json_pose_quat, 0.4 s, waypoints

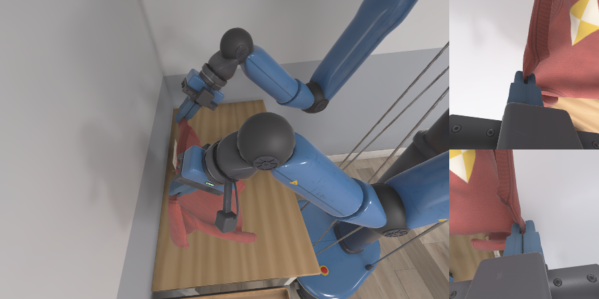R 655 -104 454, 71 17 -69, 70 -1 71, 6. L 657 111 454, 70 -18 -69, -70 1 -71, 3. Base. Camera 562 336 815, -2 -65 -76, -99 11 -6
{"right": {"position": [0.655, -0.104, 0.454], "rotation": [0.218, 0.630, 0.669, 0.329], "gripper": 0.006}, "left": {"position": [0.657, 0.111, 0.454], "rotation": [0.212, -0.622, 0.678, -0.330], "gripper": 0.003}, "base": [0.000, 0.000, 0.000]}

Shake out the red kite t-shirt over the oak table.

{"right": {"position": [0.589, -0.103, 0.525], "rotation": [0.272, 0.600, 0.649, 0.380], "gripper": 0.003}, "left": {"position": [0.590, 0.112, 0.526], "rotation": [0.269, -0.591, 0.657, -0.383], "gripper": 0.002}, "base": [-0.001, 0.000, 0.000]}
